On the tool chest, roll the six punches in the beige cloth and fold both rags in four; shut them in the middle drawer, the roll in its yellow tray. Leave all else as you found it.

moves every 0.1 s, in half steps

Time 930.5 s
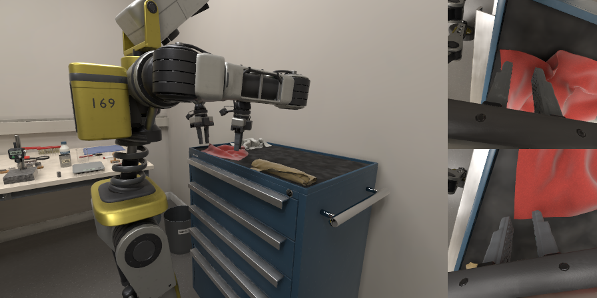C511 R514544464491599507533497594026e543492393 L475546508512598487576500565026e399479522

R504496501501536504500
R504496501500536506500
R504496501500536506500
R503496503501536504500
R503496503501536504500
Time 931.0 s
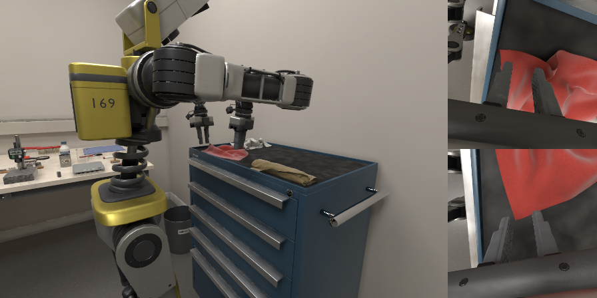C511 R515543465489599511563498578026e544492391 L475546508512598487576500565026e399479522

R504496501500536506500
R503498500500532506500
R503508500500520503500
R500516500
R500512500
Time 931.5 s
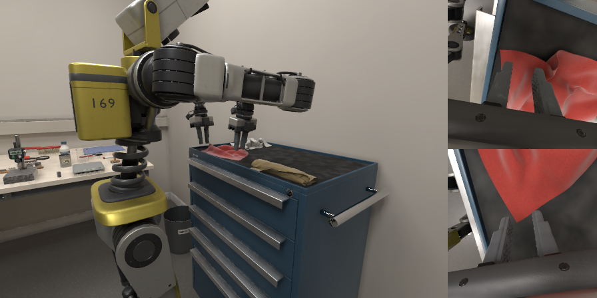C511 R515545465488598513577500564026e545493389 L475546508512598487576500565026e399479522

R500504500
hold
hold
R500516500500486500500 L498512493500492500500
R501532501500472500500 L495526485500486500500e500500500
R500538503500466500500 L493532482500484500500
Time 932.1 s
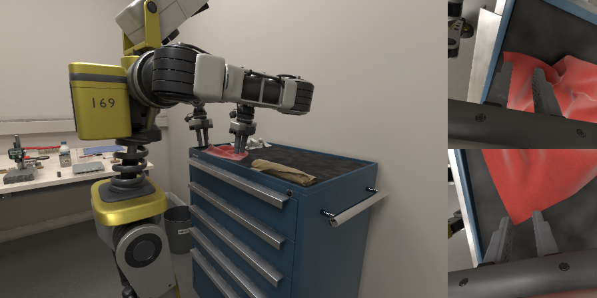C511 R515549465487598511568500574026e544495390 L475550506512599488572500570026e399479522

R500534503500466500500 L495528485500486500500
R500524500501478499500 L497522489500490500500
R500514500 L499514496
R500510500500500500500 L500510500500500500500
R500508500 L500508500
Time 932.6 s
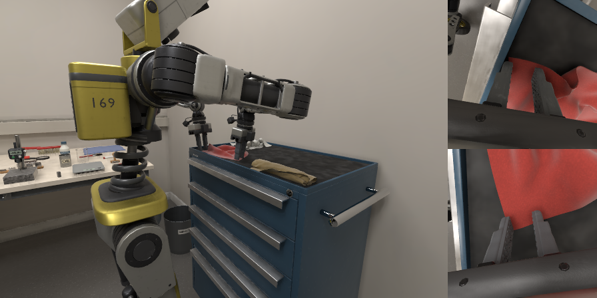C511 R515555465486598510557500582026e543498391 L474555504513599489568500574026e399480522

R500506500 L500506500
hold
hold
R501504501500500500497 L500504503499500501497
L500504503499500501508
R501504501500500500497 L501504501500500500497
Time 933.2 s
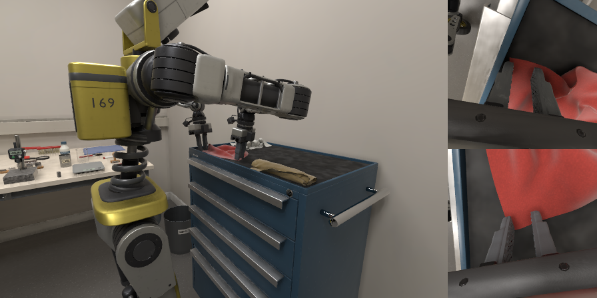C511 R515555465486598510557500582020e543498391 L474555504513599488568500574023e399480522

R503504503
R503504503500500500497 L501504501500500500497
R503504503 L501504504
R503504503500500500497 L501504504499500501497
L503504503
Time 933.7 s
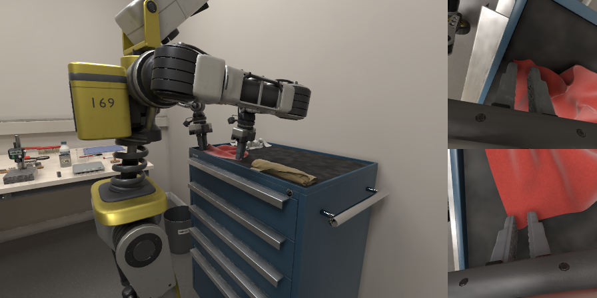C511 R516555466485598510557500582015e543498391 L475555504513598488568500574015e400480522

R503504503500502500497 L503504503500500500497
hold
R501504504500500500497 L500504503500500500497
L501504504
R503504503500500500497 L501504504500500500497
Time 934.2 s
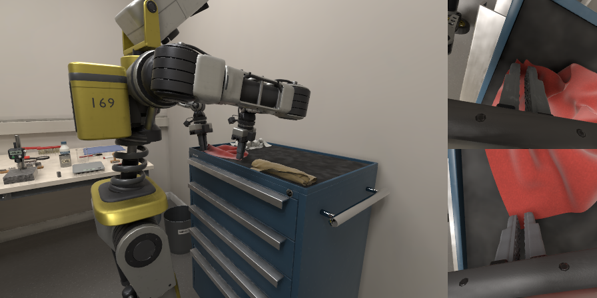C511 R516555466485598510557500582000e543498391 L475555505513598488567500574002e400480522

R503504503
L501504501
R501504501 L503504503
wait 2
R501504501
hold
R501502501
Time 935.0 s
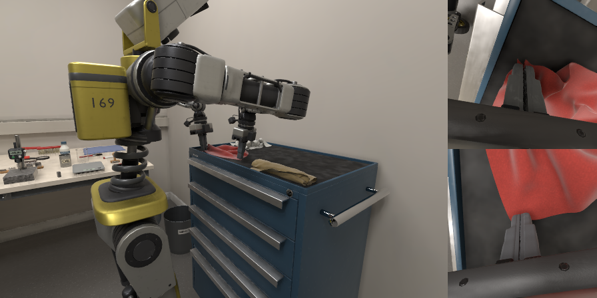C511 R516555467485598510557500582000e543498391 L476555505513598488567500574002e400480522

R501494501
R501486501
hold
R500496500
hold
hold
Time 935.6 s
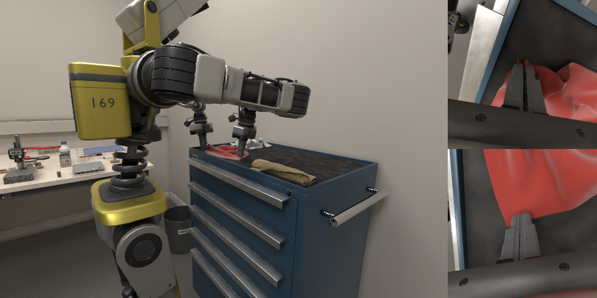C511 R517553467485598510557500582000e543497392 L476555505513598488567500574002e400480522

R496498507500496500533
R493496513500492500500
R493496516500490500500
R495496514500492500500
R494498509
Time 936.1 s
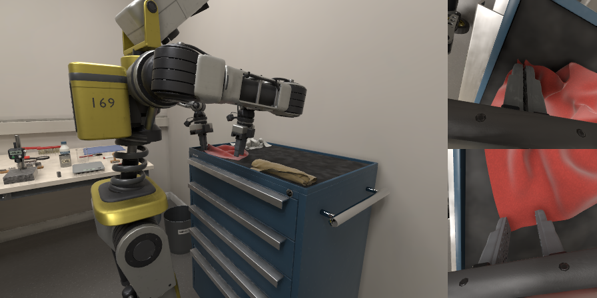C511 R515552470485598509552500585033e541497395 L476555505513598488567500574002e400480522

hold
hold
R497506494500504500500
R493512487500508500500
R494514492
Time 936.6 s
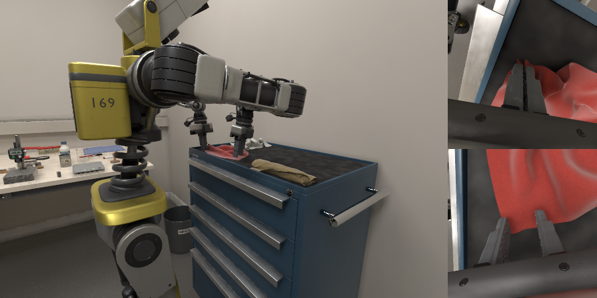C511 R514553469485598510554500584033e542497394 L476555505513598488567500574002e400480522

R499512499
R500510500
R501508499
R501506499
hold
hold
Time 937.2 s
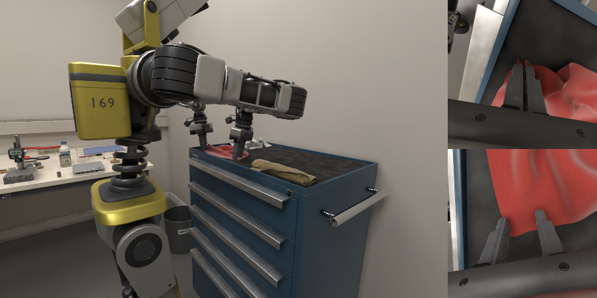C511 R514555468485598510555500584033e542498393 L476555505513598488567500574002e400480522

R501506501499500499497
hold
R501506501500500500497
hold
R501506499500502500497
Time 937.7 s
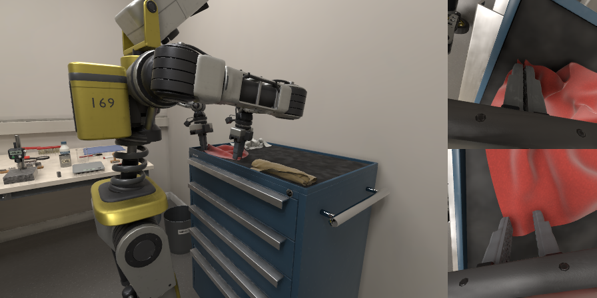C511 R514555468486598510555499583025e542498394 L476555505513598489567499574002e400480522

hold
R500506500499500501497
hold
R500506500500500500497
hold
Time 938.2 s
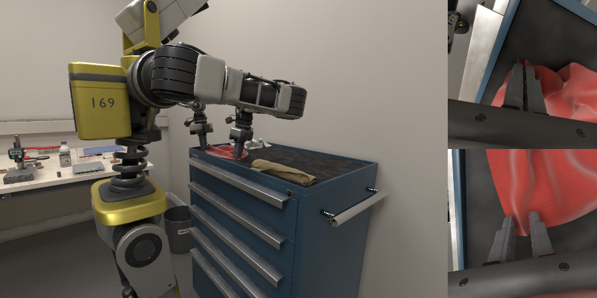C511 R514555468486598510555499583019e542498394 L476555505513598489567500574002e400480522

R501506499499500499497
hold
R501506501499500501497
hold
R500506500500500500497
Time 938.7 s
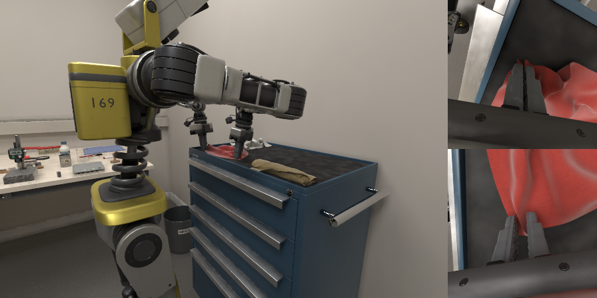C511 R514555468485598510555500583010e542498394 L476555505513598489567499574002e400480522

hold
R501506499500500500497
hold
R500506500499500501497
hold
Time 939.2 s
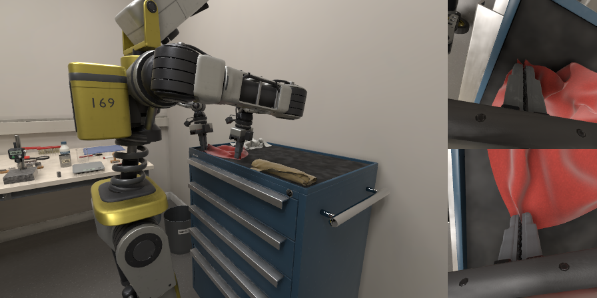C511 R514555469486598510555499583002e542498394 L476555505513598489567500574002e400480522

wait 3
R501506501500500500508
hold
hold
R503506503
hold
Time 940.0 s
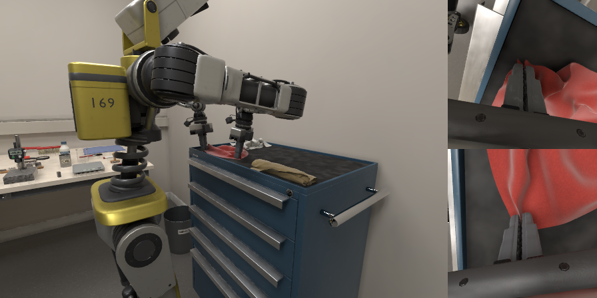C511 R514555469485598510555499583003e542498394 L476555505513598489567499574002e400480522

hold
hold
R503506503
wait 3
R503506503
hold
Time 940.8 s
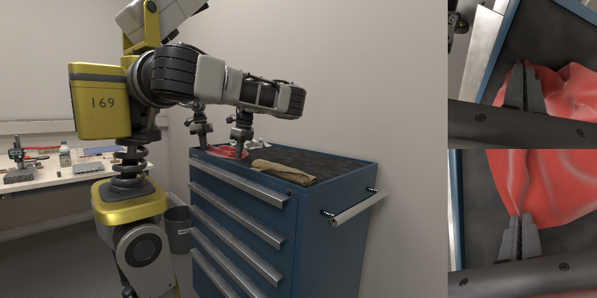C511 R514555469485598510555499583003e541498394 L476555505513598489567499574002e400480522

hold
hold
R504490499499504499507 L503490503500502500497
R504476496499508499500 L506476503500504500500
R504466496500510500500 L509466503500506500500
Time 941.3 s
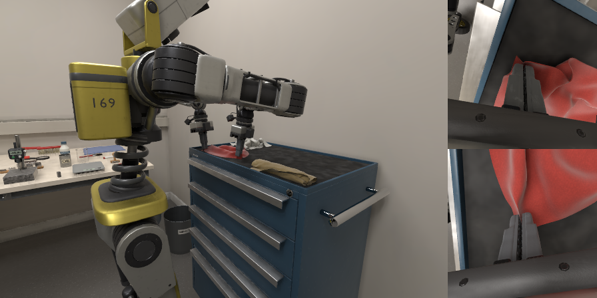C511 R515551469486599510558500581003e542497394 L476551506513598488569500572001e400479522

R504466493500512500500 L507464501500506500507
R506464494500512500500 L507464501500504500500
R504466496499510501500 L507466501500504500500
R504466496499510501500 L507466501500504500500
R504468496500510500500 L507468504500504500500
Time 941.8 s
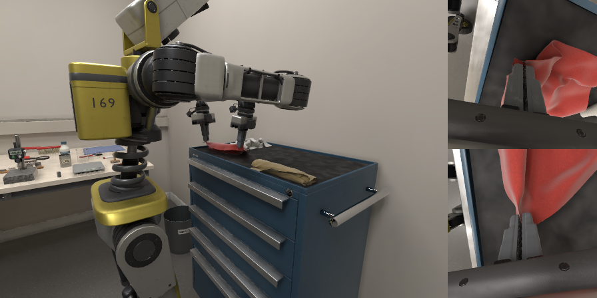C511 R516542467487598511567500575003e543492392 L478542506513598488572499569002e401477522

R501480496 L504480501e504486499
hold
hold
hold
hold
R504474501501504499500 L507474504501502499500
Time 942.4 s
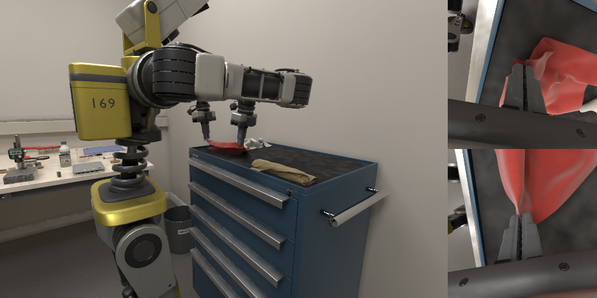C511 R516540467487599512568500573003e544491392 L479540506512598487572500569002e401475522

R511448503503508497500 L514448508503504497500
R513436501503508497500 L516436510
R511436503503510497500 L514436508503502497500
R513436504503510497500 L516438510503502497500
R511436503503508497500 L516438510503504497500
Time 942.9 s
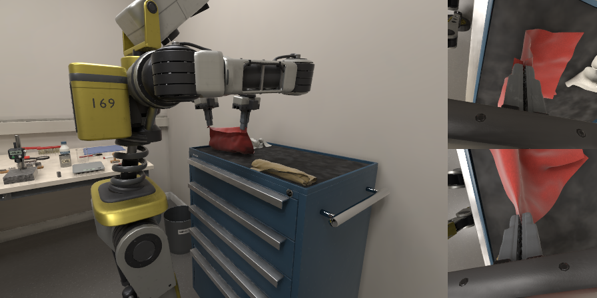C511 R520522468491598516574496567003e544482391 L483522509515598490574496567002e403471521

R511438503503508497500 L517438508504504496500
R511438503504510496500 L517438505504502496500e511470494
R513436493506508494500 L518434498504502496500
R514432483506506494500 L521432490506502494500
R517432477504506493500 L524432484507504493500
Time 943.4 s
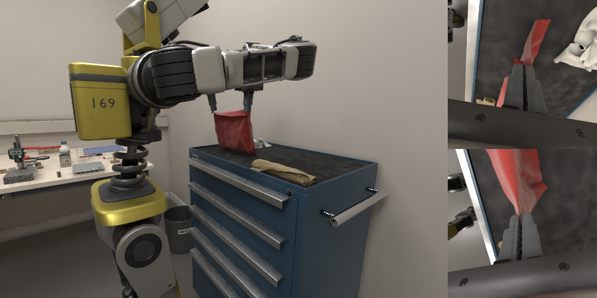C511 R523505466497598520578489562003e544473389 L488505508520598494576489565002e406464520

R518432478504506493500 L524432484507504493500
R515432479504506493500 L524432484506502494500
R517432477507506493500 L521434481504502493500
R512440467506504494500 L515442470504502493500
R508450457503502494500 L508450460504500496500
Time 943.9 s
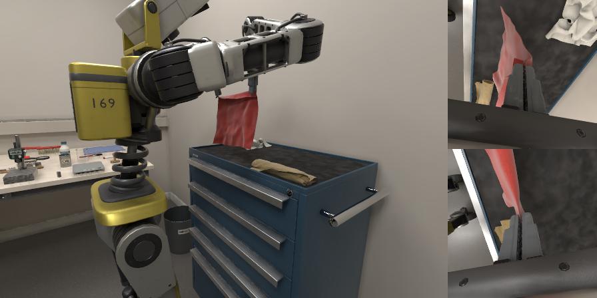C511 R527487458504597525580482557003e544464383 L493487502525597498576482562002e412456517

R506456456e504468459 L508454455503500497500e512466484
R506458459503500497500e501468459 L508458457503500497500
R504474473e500480472 L502474474
R501492490 L500492492
hold
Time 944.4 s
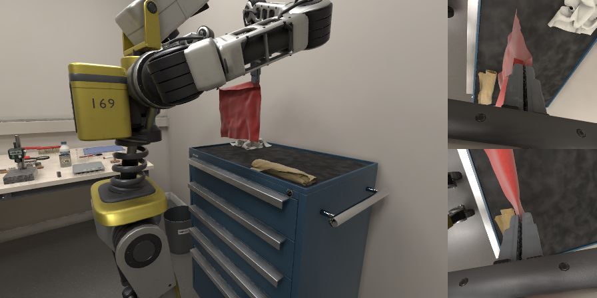C511 R528480451506596527580479557003e544458374 L494480495527596499576479562002e414450514

hold
hold
hold
hold
hold
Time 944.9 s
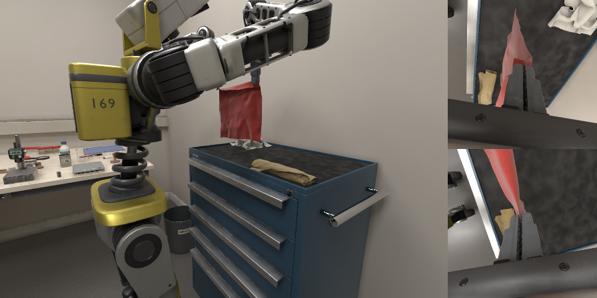C511 R528480451506596526580479557003e544458375 L494480495527596499576479562002e414450514

hold
hold
hold
hold
hold
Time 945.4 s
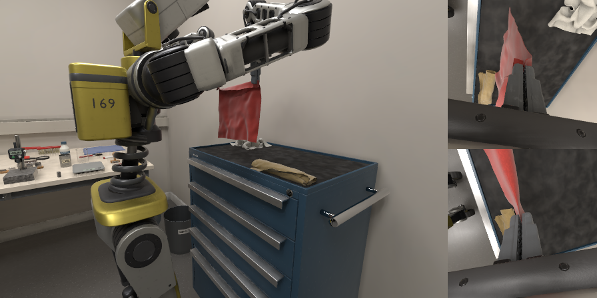C511 R528480451506596526580479557003e544458375 L494480495527596499576479562002e414450514

hold
hold
hold
hold
hold
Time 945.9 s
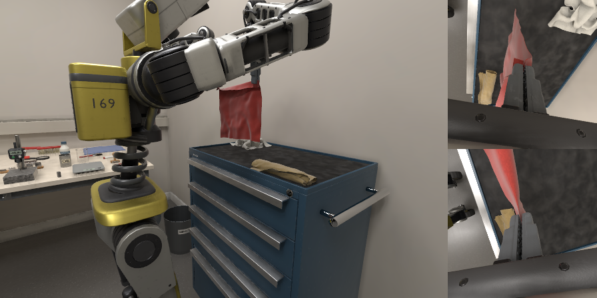C511 R528480451506596526580479557003e544458375 L494480495527596499576479562002e414450514

hold
hold
hold
hold
hold
